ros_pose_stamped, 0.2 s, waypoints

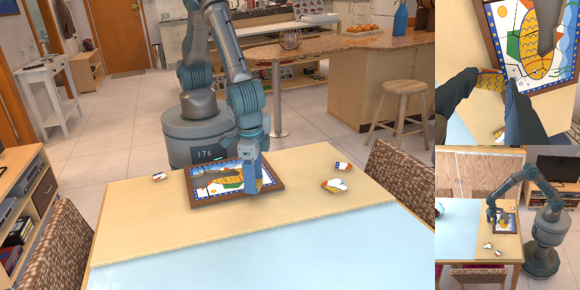R 564 82 815, -15 8 -99, -86 49 17, 55. Base. Camera 1309 -118 1295, -89 12 -43, 19 98 -11
pose: {position: {x: 0.5642, y: 0.0819, z: 0.8152}, orientation: {x: 0.500, y: -0.862, z: -0.074, w: 0.043}}
gripper: {position: 0.0547}
base: {forward: 0.0000, left: 0.0000, turn_left: 0.000}

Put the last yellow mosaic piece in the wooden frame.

pose: {position: {x: 0.5309, y: 0.0726, z: 0.8155}, orientation: {x: 0.330, y: -0.940, z: -0.083, w: 0.029}}
gripper: {position: 0.0500}
